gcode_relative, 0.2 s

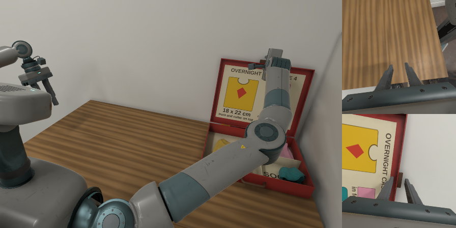R 900 -587 402, 98 1 -18, 18 0 98, 40. L 520 343 170, 0 -34 -94, -100 -1 1, 42. Base. Camera -206 -416 651, 85 21 -48, 27 -96 6

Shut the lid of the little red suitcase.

T1 G91 G1 X7.1 Y-0.1 Z-0.9
